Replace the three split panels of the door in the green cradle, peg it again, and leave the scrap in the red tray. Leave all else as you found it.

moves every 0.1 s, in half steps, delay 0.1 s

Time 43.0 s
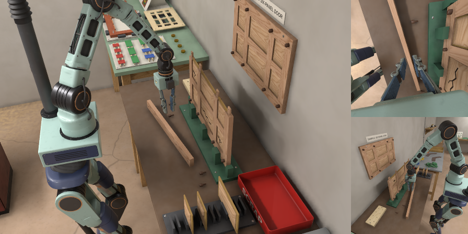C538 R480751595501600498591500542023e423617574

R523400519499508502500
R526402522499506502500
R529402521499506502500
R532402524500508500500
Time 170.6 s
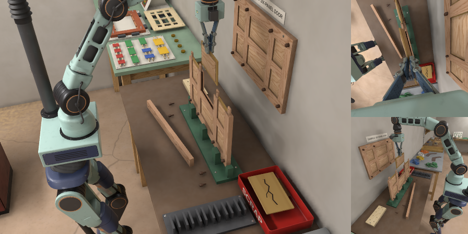C538 R523673580501600497596500527004e440617556

hold
hold
R498512499499500502500e498502509
R497524500
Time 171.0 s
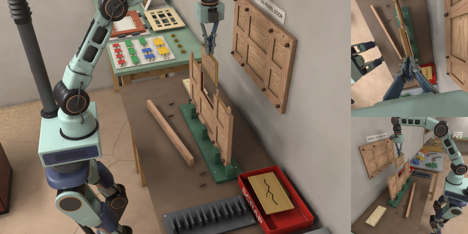C538 R523674580501600497596500527004e440617556

R499538502499500502500
R498542499
R500540497
R500530500
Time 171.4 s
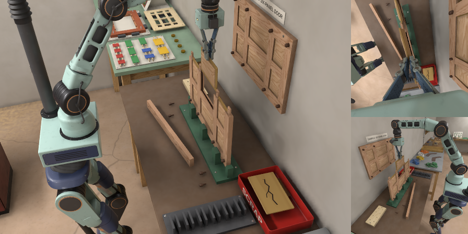C538 R523682580499600496596501527004e439617557

R500514500
hold
hold
hold
hold
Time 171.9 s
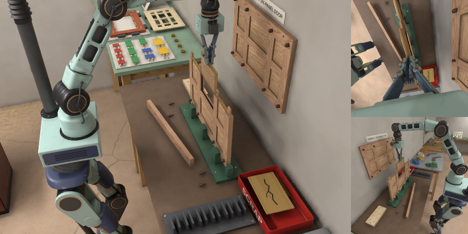C538 R523686580500600497596501527004e439617557

R500516500
R500534500
R500556500
R500572500
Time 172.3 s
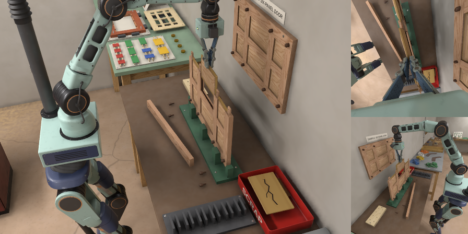C538 R523691580500600497596501527004e439617558

R500572500
R498564499
R498544499
R498530499500500500518
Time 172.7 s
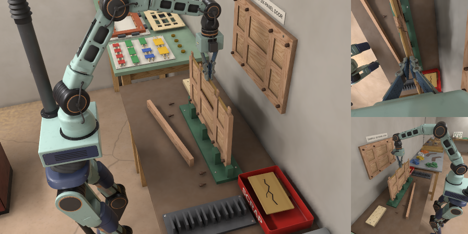C538 R523706580499600496596502527004e440618559

R500516500
hold
hold
hold
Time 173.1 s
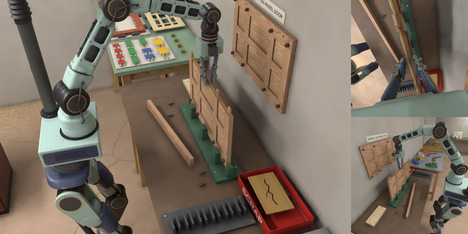C538 R523709580500600497596501527024e441619559

hold
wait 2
R500484500
R496466502500500500514
R481452505
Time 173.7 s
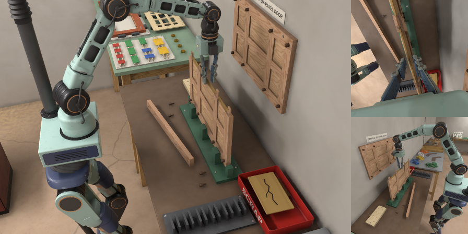C538 R523706580500600497596501527024e441619559

R458450510
R435466516500498500500
R418494521500494500500e438466490
R414526523500494500500
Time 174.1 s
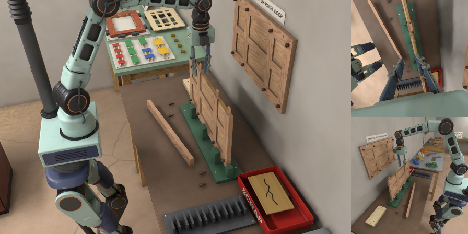C538 R513698583500600497596501528038e433613556

R421548520500494500500
R426568517500492503500
R435576516500492503500
R443582515500492500500
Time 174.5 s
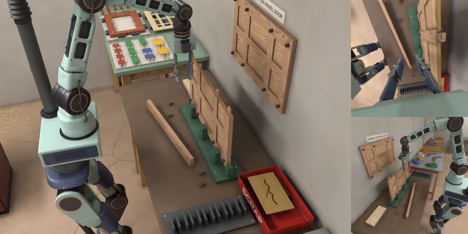C538 R496710587500600497594501534038e422608554

R449584515500492500500
R453590510500492500500
R457594511500492500500
R462594508500492500500
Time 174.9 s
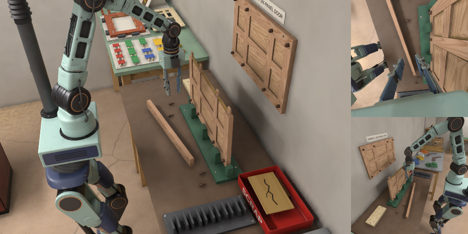C538 R485729590501600497592501539038e421608556

R468592507502494501500
R474592507503496500500e525526539
R481586505501498498500
R487568503
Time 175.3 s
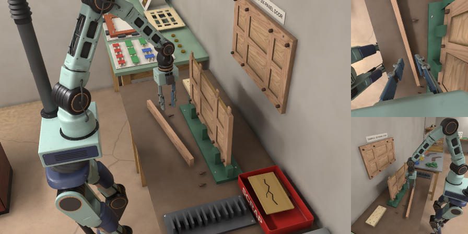C538 R478749592500600497590501543038e427613564

R494546501
R498522499
hold
hold
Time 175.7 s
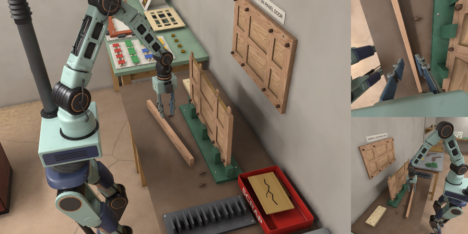C538 R477758592501600497590500543038e431617569

hold
hold
R500516500
R499536502
R500560503
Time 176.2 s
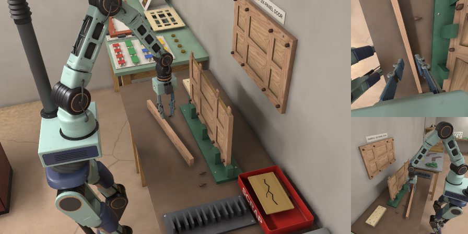C538 R477760592501600498590500543038e432618569

R500576503
R499574502502500501500
R497562500
R498546499
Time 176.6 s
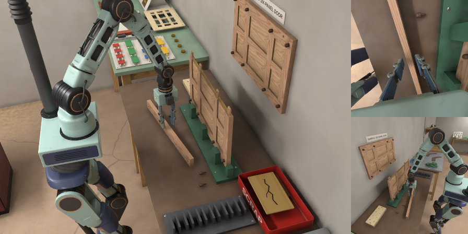C538 R477775593500600498590501543038e440627575

R500532500
R500516500
hold
R500500500
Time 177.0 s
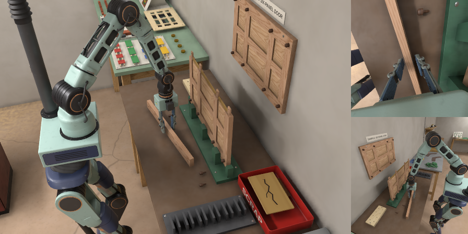C538 R477781593500600498590501543038e445632577

R500500500500500500462
hold
hold
hold
hold
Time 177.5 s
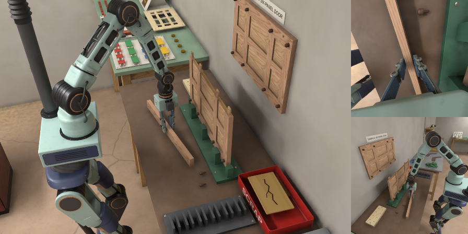C538 R477781593500600498590501543019e445632577

hold
hold
hold
R502482501
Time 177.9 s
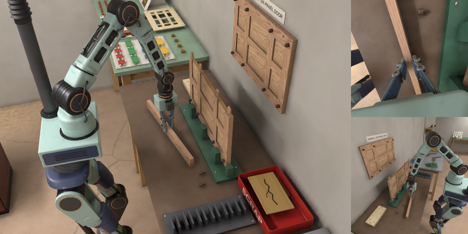C538 R477781593500600498590501543018e445632577

R502460501
R506430499e460456483
R508410496e450448472
R513398497500502500500
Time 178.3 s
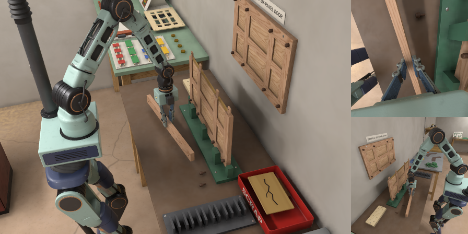C538 R478771593500600498590500543018e440626575

R517392496500504500500
R519394495500504500500
R522396495500504500500
R524394493499506502500
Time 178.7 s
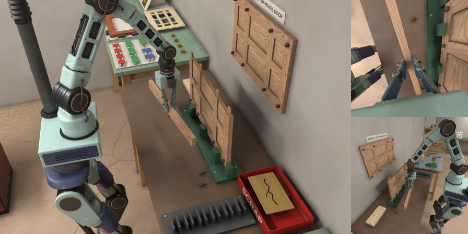C538 R481748592501600498591500541018e429615565

R525396492499506502500
R528398492500506500500
R529396493500506500500
R532396493500506500500
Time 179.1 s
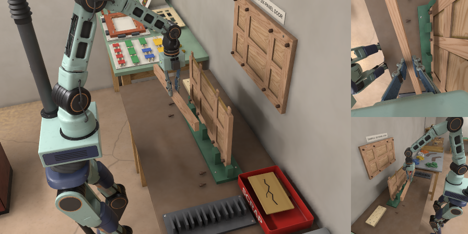C538 R487725590500600498593501537018e422609556

R536402491500506500500
R543402489500508500500
R546406488500506500500e502502501
R554410488500506500500e512506507
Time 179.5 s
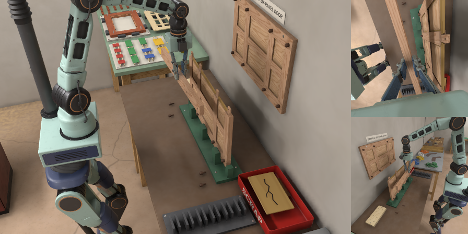C538 R495703587500600498595501532018e420607552

R563416487498506499500
R575436481
R585454479501504498500
R582490479
